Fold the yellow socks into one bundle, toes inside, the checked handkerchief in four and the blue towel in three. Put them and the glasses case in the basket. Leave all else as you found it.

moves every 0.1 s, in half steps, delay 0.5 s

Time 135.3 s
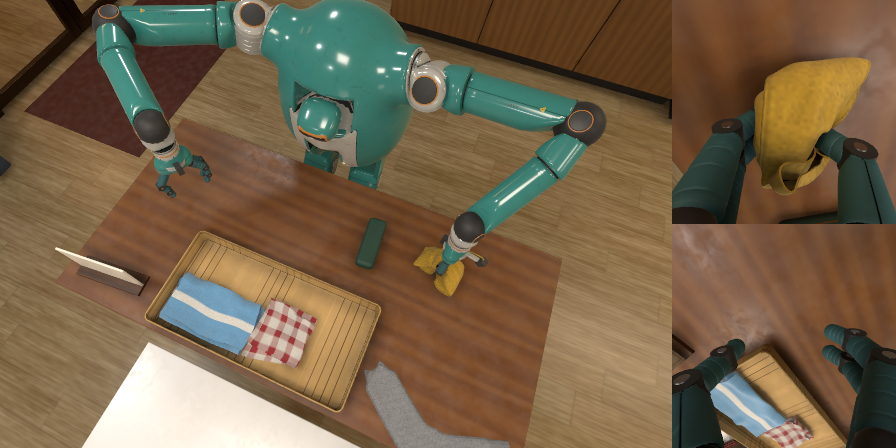C564 R399732394499600500581500558079t500451646i512548647m488548646e368665461 L576770351500600500438500422007t500520645i512496647m488495647e623664385

L489420490
L482414484
L478420481
L481436482
L488464488
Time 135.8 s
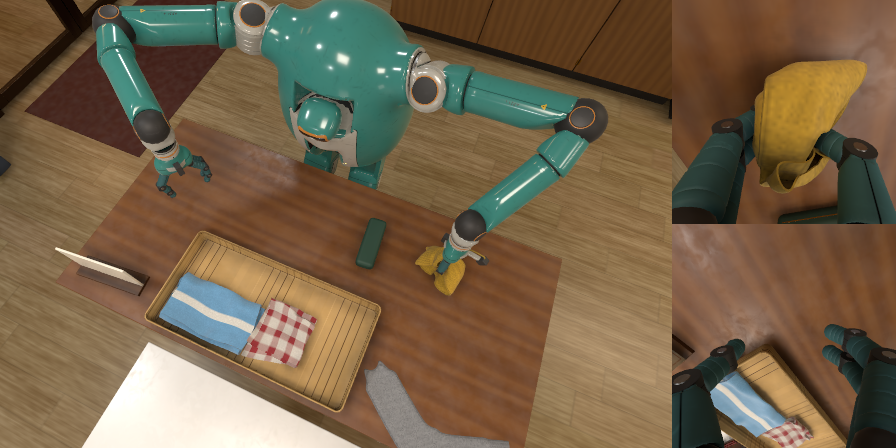C564 R399732394499600500581500558079t500451646i512548647m488548646e368665461 L576766350500600500438500421007t500519645i512496647m488495647e623663386

L496488495
hold
L500500500500498500500
hold
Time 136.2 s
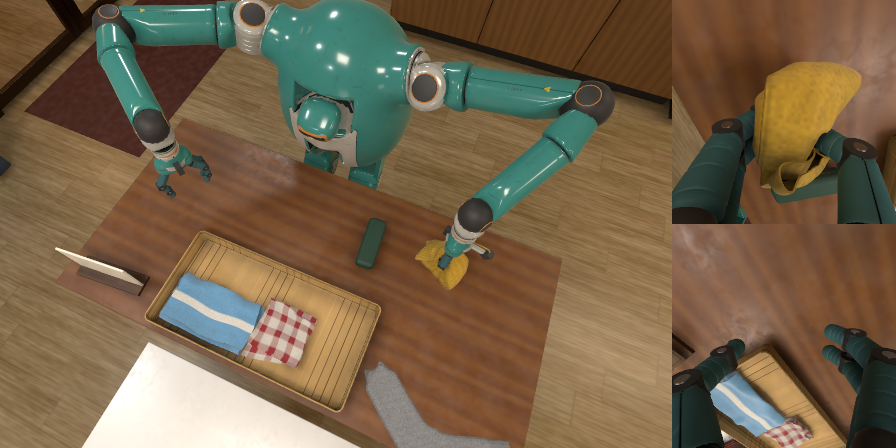C564 R399732394499600500581500558079t500451646i512548647m488548646e368665461 L572749347500600500438500422007t500519645i512496647m488495647e623655390

hold
hold
L479494483500514500500
L455488468500526500500
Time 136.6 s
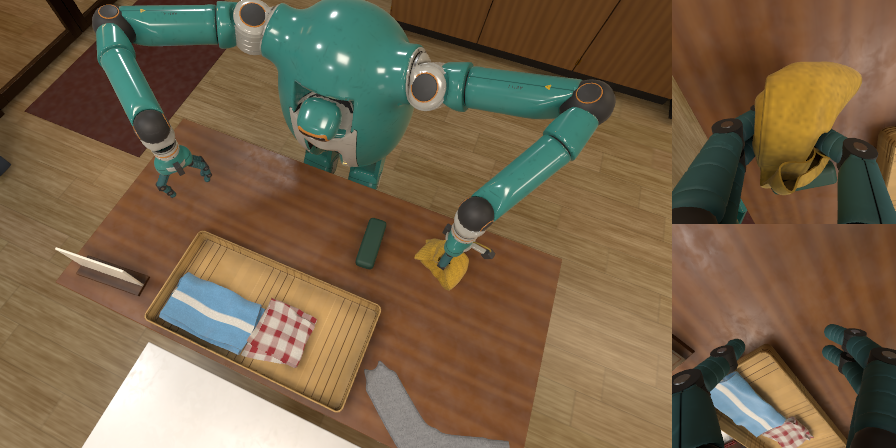C564 R399732394499600500581500558079t500451646i512548647m488548646e368665461 L571746346500600500438500422007t500519645i512496647m488495647e622654390

L433484454500538500500e477550440
L421482446500546500500e463556429
L414478440500550500500
L415480442500548500500
R500502500 L414480440500548500500
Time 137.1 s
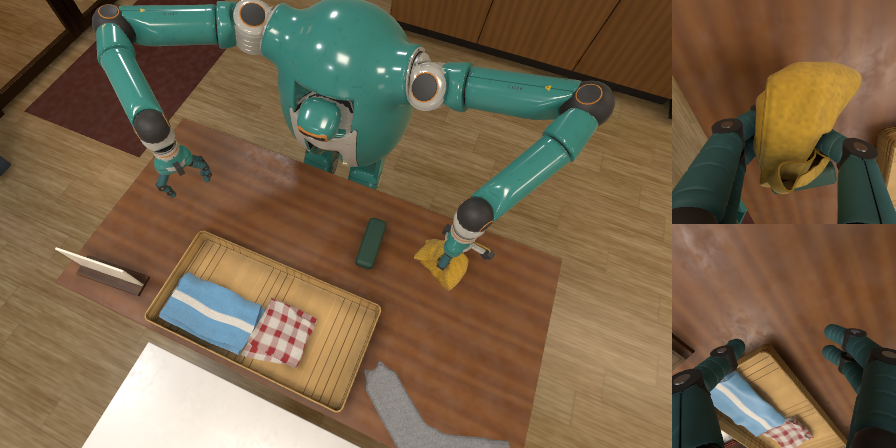C564 R399732394499600500581500558079t500451646i512548647m488548646e368665461 L569746345500600500436500424007t500519645i512496647m488495647e622656388

L414480440499550498500t500472486
L414486440497550499500
L414492440497548497500
L412500441494544492500
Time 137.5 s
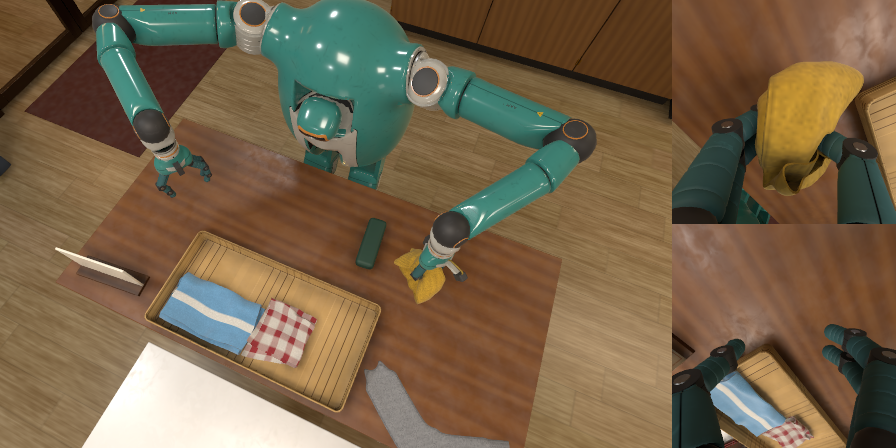C564 R399732394499600500581500558079t500451646i512548647m488548646e368664461 L553742334500600501415500448006t500518645i512496647m488495647e615668374

L410508442490540487500
L412514441489538485500
L414518440489538485500
L415520442487538486500
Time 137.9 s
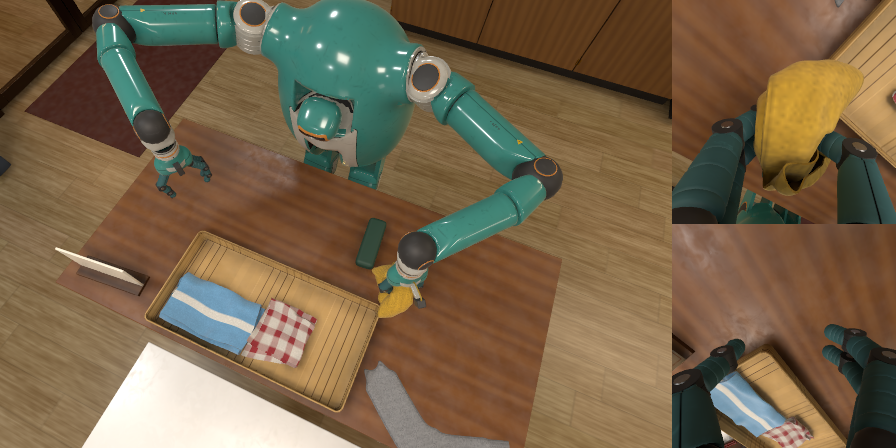C564 R399732394499600500581500558079t500451646i512548647m488548646e368665461 L534738321500600500402500482005t500517644i512496647m488495647e599677359

L418526445487538486500
L437544458491528489500
L462564473493516494500
L483574486496508500500
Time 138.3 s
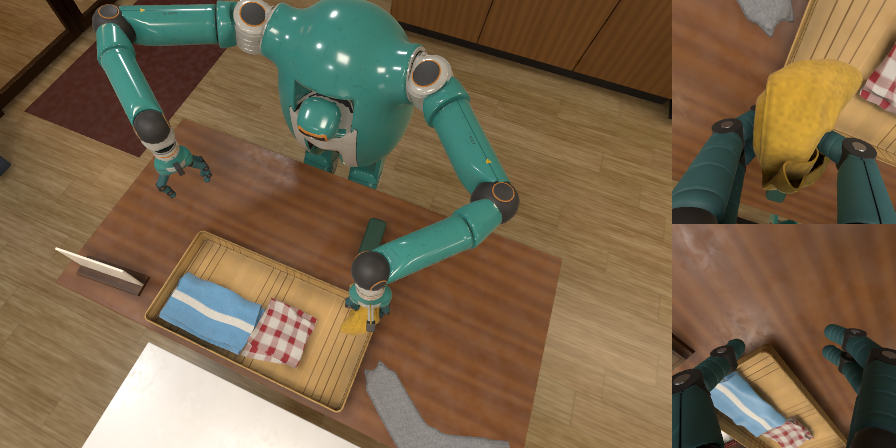C564 R399732394499600500581500558079t500451646i512548647m488548646e368665461 L515740309508600494401508512005t500517644i512496647m488495647e577682349

L496572495
L502564499
L502556499
L500542500
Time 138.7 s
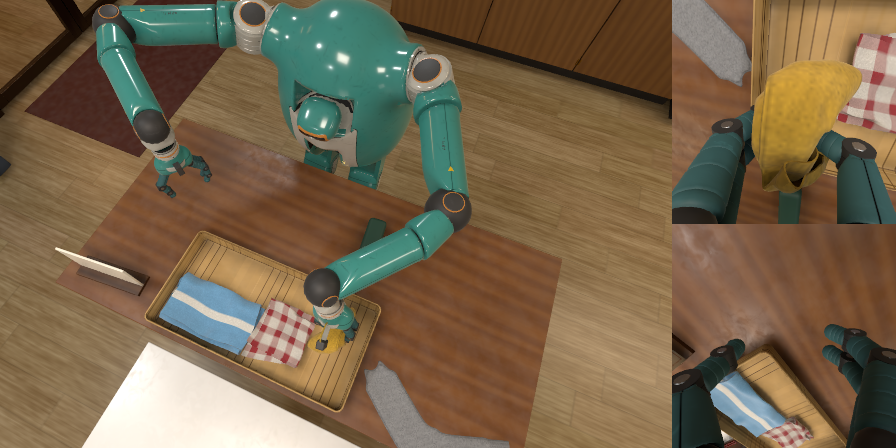C564 R399732394499600500581500558079t500451646i512548647m488548646e368665461 L499746298515598485409519536004t500516644i512496647m488495647e554684346

L500530500
L500516500
L500506500
hold
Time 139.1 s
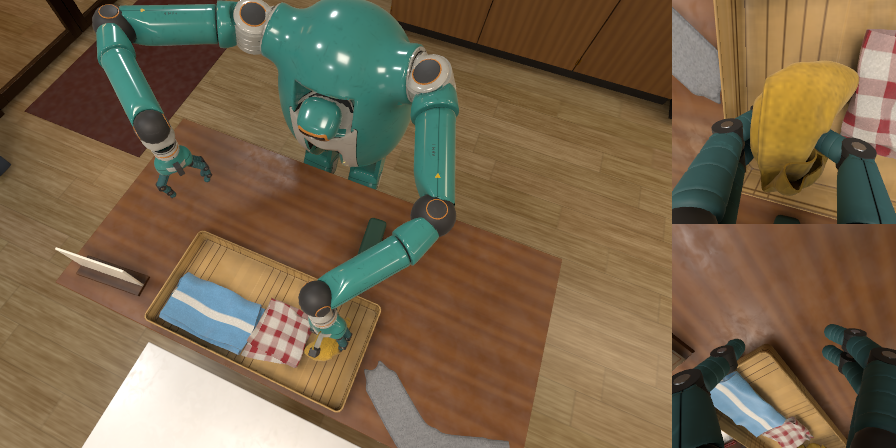C564 R399732394499600500581500558079t500451646i512548647m488548646e368665461 L497761296515597483410520538004t500516644i512496647m488495647e550692347

hold
hold
hold
hold
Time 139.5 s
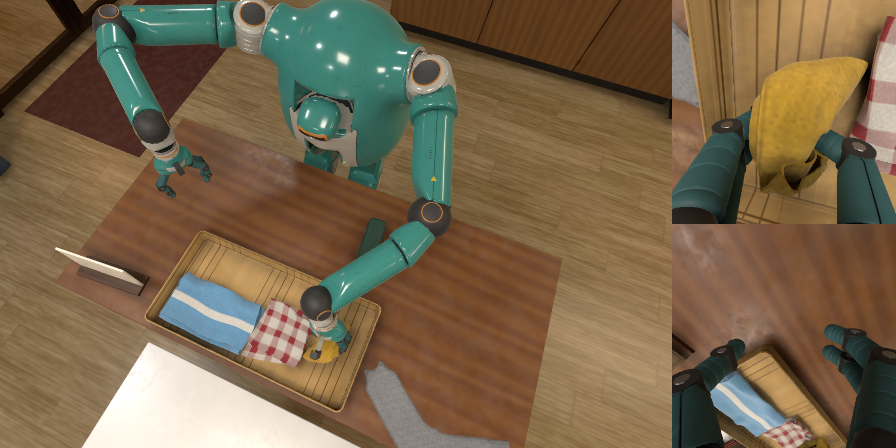C564 R399732394499600500581500558079t500451646i512548647m488548646e368665461 L497768296514597482410520538004t500516644i512495647m488495647e549695348

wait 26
Lt500475489i500520489m500520489
Lt500483494i500510494m500510494
Lt500496500i500495499m500495499
Lt500500502i500491500m500492500
L500498500i500491499m500492499
Li500493499
Lt500504500i500491499m500492499
Lt500504500i500495500
Lt500505500i500498501m500496500
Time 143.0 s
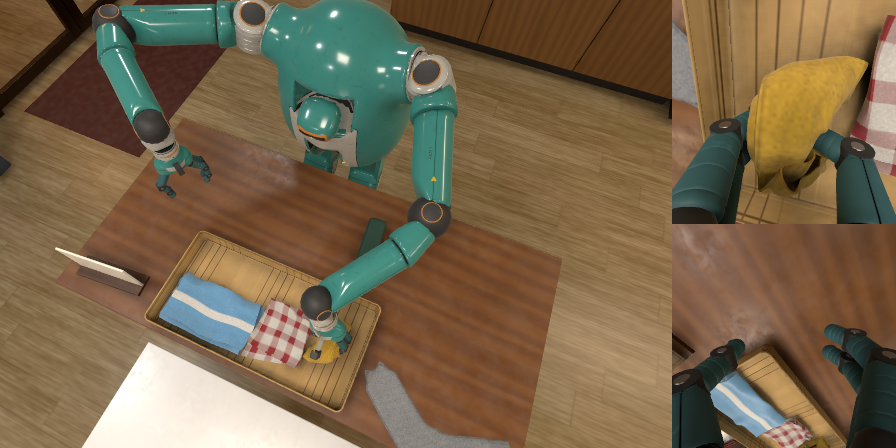C564 R399732394499600500581500558079t500451646i512548647m488548646e368665461 L497768296514597482410520538006t500515644i512492647m488491647e549695348

Lt500501499m500501500
Lt500503499i500498500m500499500
hold
hold
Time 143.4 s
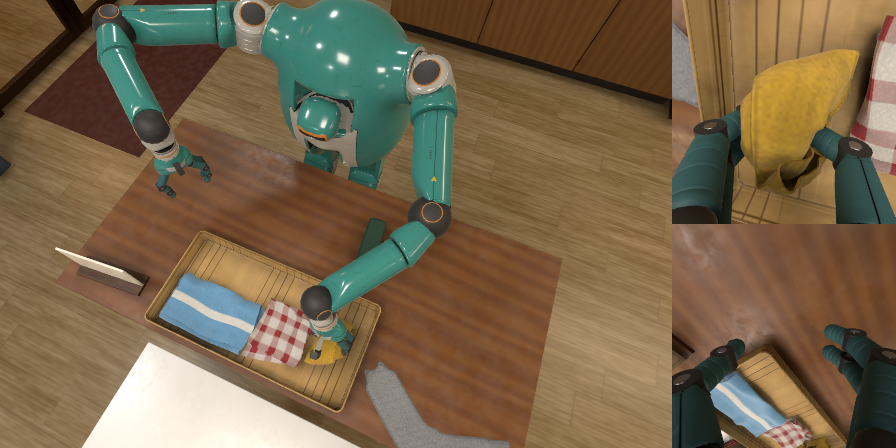C564 R399732394499600500581500558079t500451646i512548647m488548646e368665461 L497768296514597482410520538017t500517646i512483646m488483646e549695348

Lt500501500
L500498500t500504500i500496500m500496500
hold
hold
